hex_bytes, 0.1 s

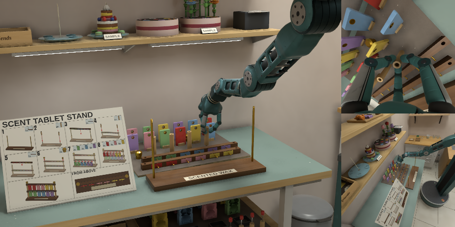R 139 581 1734, -12 97 21, 50 25 -83, 12, tips 0 -14 152, 12 7 152, -12 7 152. Base. Camera 667, -1 28 96, 100 3 0

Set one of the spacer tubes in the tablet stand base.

7FF7E57468007FD7F2FFF800800800800800800800800800800800800
